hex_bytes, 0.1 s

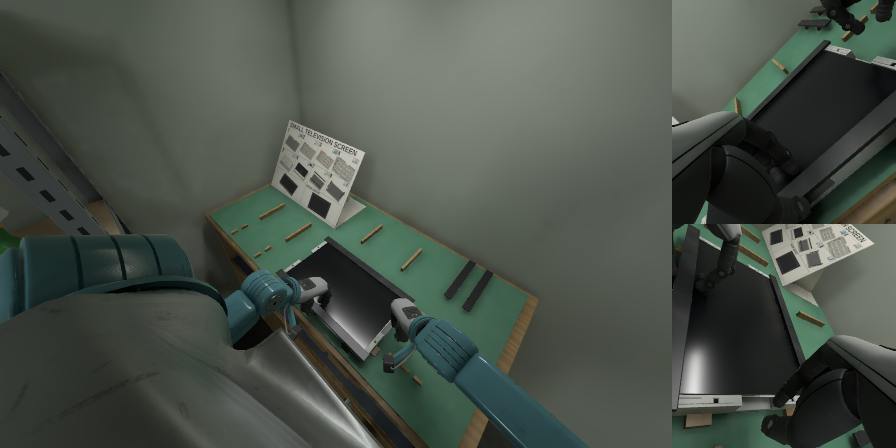R 146 591 255, -1 100 5, -9 -5 99, 4, tips 15 33 124, 16 60 125, 6 44 74. L -52 613 327, 2 100 4, -70 5 -71, 23, tips 15 -27 124, 24 -65 125, 7 -65 125. Base. Head 45 43. Camera 666, 0 69 73, 100 0 0

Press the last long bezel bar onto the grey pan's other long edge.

800800800800800800F4D8008008008008008008008008008008227E17F780A800B778008008008007EF800800800800800800800800800
